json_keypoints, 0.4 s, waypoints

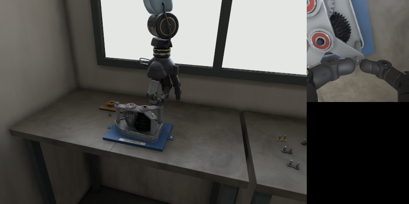R 618 235 124, 0 0 -100, 94 33 0, 6, tips 0 -16 159, 30 97 175, 0 13 161, -30 94 176. Camera 147 -300 463, 57 70 -43, 78 -63 1
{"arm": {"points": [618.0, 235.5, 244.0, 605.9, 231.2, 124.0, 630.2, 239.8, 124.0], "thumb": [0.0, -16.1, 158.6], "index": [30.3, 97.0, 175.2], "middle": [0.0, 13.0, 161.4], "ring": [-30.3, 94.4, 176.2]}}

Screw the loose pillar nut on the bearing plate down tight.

{"arm": {"points": [618.0, 235.8, 242.8, 605.0, 231.1, 122.8, 631.3, 240.4, 122.8], "thumb": [0.0, -17.1, 158.6], "index": [30.3, 99.0, 175.2], "middle": [0.0, 14.0, 161.4], "ring": [-30.3, 95.7, 176.1]}}
